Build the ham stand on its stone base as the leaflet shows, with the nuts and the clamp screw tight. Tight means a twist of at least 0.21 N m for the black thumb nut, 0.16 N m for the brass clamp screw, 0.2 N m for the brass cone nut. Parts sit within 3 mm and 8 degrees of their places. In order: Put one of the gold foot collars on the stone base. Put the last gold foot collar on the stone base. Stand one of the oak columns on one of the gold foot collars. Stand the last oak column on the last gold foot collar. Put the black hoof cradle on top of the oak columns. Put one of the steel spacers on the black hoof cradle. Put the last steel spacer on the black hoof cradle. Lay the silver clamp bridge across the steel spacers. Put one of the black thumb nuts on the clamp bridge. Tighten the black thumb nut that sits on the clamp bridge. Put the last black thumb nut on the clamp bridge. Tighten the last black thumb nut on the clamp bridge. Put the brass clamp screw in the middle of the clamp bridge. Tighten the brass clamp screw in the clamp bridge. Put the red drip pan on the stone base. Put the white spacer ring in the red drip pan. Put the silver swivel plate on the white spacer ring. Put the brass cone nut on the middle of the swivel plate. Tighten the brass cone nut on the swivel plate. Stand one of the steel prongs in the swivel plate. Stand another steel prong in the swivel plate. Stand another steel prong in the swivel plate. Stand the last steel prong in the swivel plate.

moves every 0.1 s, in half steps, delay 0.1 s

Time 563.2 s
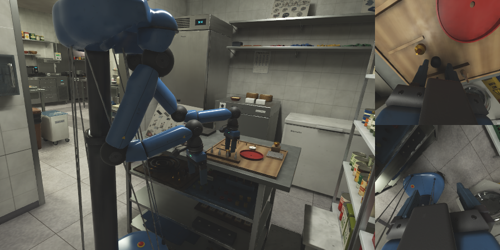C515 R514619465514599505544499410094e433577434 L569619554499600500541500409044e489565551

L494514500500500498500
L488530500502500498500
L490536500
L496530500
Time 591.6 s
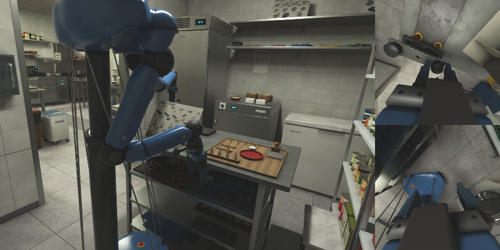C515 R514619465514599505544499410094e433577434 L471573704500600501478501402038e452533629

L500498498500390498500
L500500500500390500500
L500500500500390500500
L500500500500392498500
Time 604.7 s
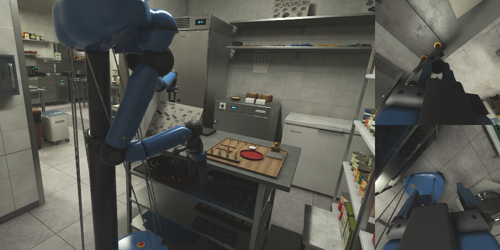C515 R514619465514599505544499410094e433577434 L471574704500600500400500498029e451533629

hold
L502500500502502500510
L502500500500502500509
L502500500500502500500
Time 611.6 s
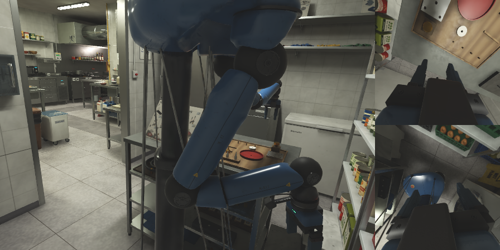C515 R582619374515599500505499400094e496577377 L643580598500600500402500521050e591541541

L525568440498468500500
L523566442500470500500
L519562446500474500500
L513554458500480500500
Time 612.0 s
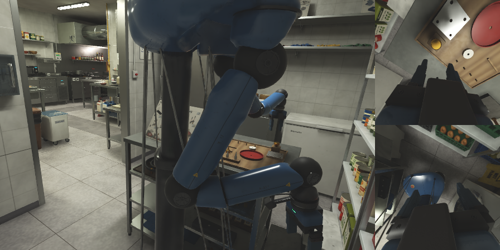C515 R582619374515599500505499400094e496577377 L649595585500600500400500496050e591551532

L509546470500486500500
L504536484500492500500
L502524494
L500512500
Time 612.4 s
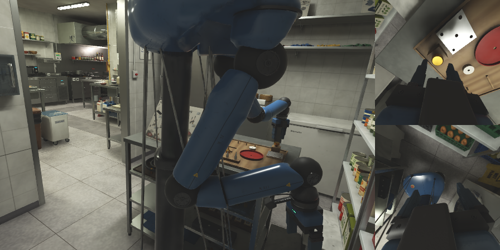C515 R582619374515599500505499400094e496577377 L651606578500600500401500485050e590555527

hold
hold
hold
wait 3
L500514500
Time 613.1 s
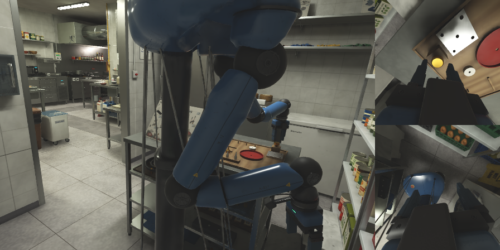C515 R582619374515599500505499400094e496577377 L651607578500600500401500485050e590556527

L498530500
L498534500
L500528500
L500516500
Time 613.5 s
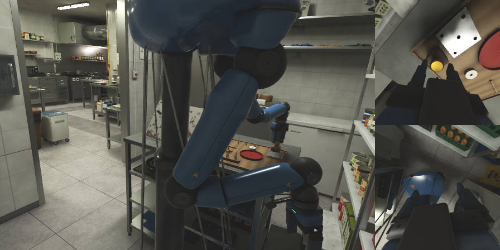C515 R582619374515599500505499400094e496577377 L651612578500600500401500485050e590556527

hold
hold
hold
L500500500498500500460
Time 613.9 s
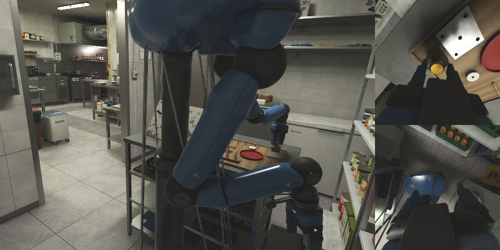C515 R582619374515599500505499400094e496577377 L651614578500600500401500485050e590556527

L500500500498500500460
L500498500500500498460
L500500500500500500460
L500500500
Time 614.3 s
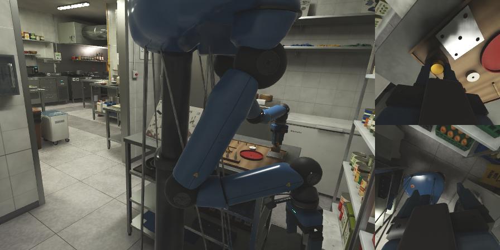C515 R582619374515599500505499400094e496577377 L651614578500600500401500485035e590556527

hold
hold
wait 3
L500474500
L502446500
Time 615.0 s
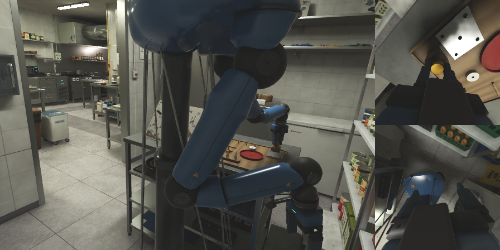C515 R582619374515599500505499400094e496577377 L651614578500600499401500485035e590556527

L506428498
L514420492500498498500
L532416487
L546416483502500498500
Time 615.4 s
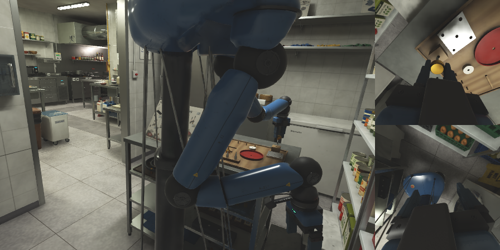C515 R582619374515599500505499400094e496577377 L653600578501600500401501484035e591554528

L554416481502500498500
L554420481502498496500
L554420481502498496500
L554418481502500496500
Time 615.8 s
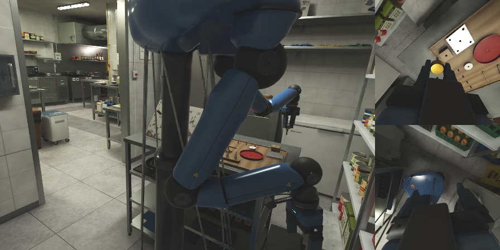C515 R582619374515599500505499400094e496577377 L664582574503600501401503483035e600545528

L552416479502500496500
L550418479
L550418479500498498500
L546422479
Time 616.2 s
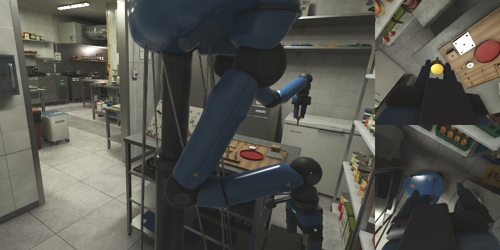C515 R582619374515599500505499400094e496577377 L675565570505600503402505483035e608532528

L536436481
L524452486
L512474492498500498500
hold
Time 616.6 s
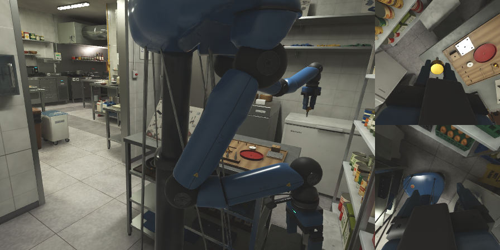C515 R582619374515599500505499400094e496577377 L684551566505600503402505482035e615518527

L498498502500500500500
L500498502
hold
hold
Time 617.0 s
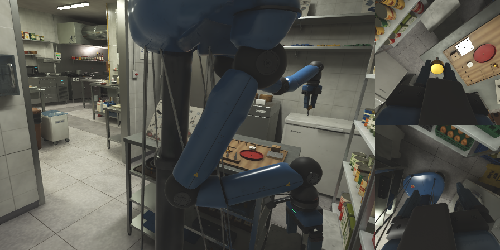C515 R582619374515599500505499400094e496577377 L684550566506600502402506482035e615516527

L498498498
hold
B499500500
B495502500
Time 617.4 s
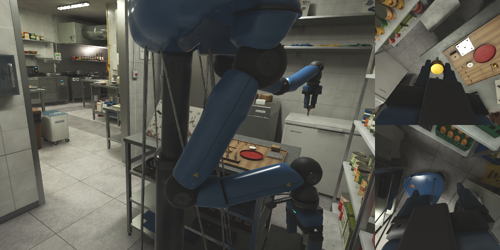C515 R582619374515599500505499400094e496577377 L684550565506600502402506482035e615517527

B490505500
B484507500
B479509500
B474511500
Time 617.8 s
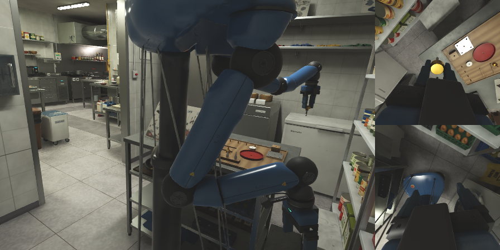C515 R579619376514599500505499400094e492577378 L681550567505600502402506482035e611517529

B469513499
B464515499
B461517500
B457519500
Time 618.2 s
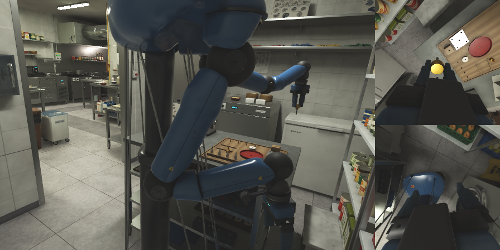C515 R565619382515599500505499400094e478577385 L667550573505600502402506483035e598517535

B453520499
B450522499
B448523500
B446523500
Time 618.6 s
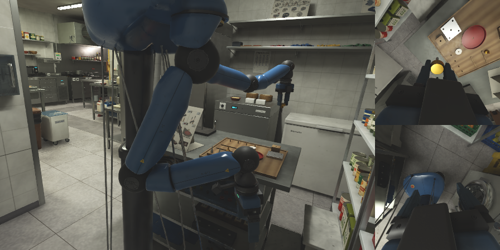C515 R545619391515599500505499400094e458577394 L648550582505600502402506483035e578517544

B445524500
B444524499
B443525499
B443525500
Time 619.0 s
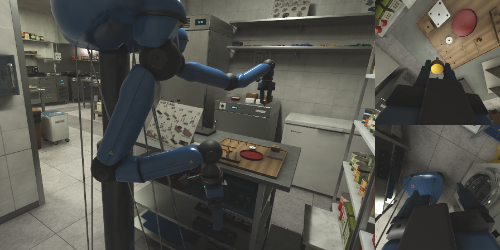C515 R521619403515599500504499400094e434577405 L623550593506600502402506483035e554517555

B444524500
B444523499
B446523499
B449523500
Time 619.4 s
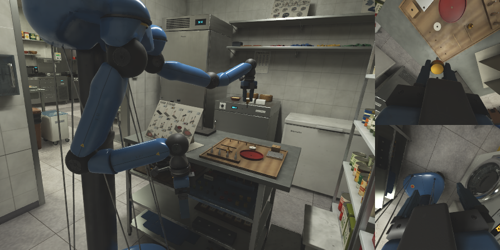C515 R496618414515599499504499400094e409577417 L599550605506600502402506483035e529517566

B452521500
B454519499
B457518499
B462517500
